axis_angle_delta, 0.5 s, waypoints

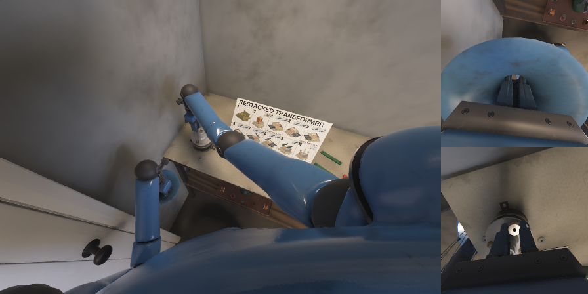R 681 -67 105, 0 0 -100, 74 -68 0, 22. L 400 146 53, 0 0 -100, -65 -76 0, 13. Base. Head -17 57. Camera 97 -20 798, 52 -16 -84, -30 -96 0

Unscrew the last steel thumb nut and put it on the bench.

right position: -0.1 -0.1 0.2; rotation: 0.00 0.00 1.00 23.1; gripper: 0.0
left position: 0.0 0.0 0.0; gripper: 1.8
base: 0.0 0.0 0.0
